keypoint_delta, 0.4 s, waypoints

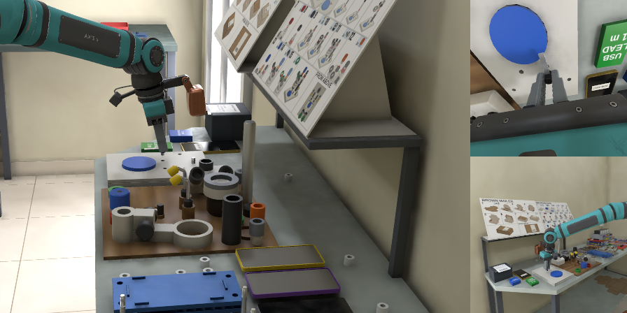R -154 579 1596, 21 98 3, -19 1 98, 12. Camera 637, 1 35 94, 100 -4 0

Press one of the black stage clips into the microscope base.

R501501499499501505501500494
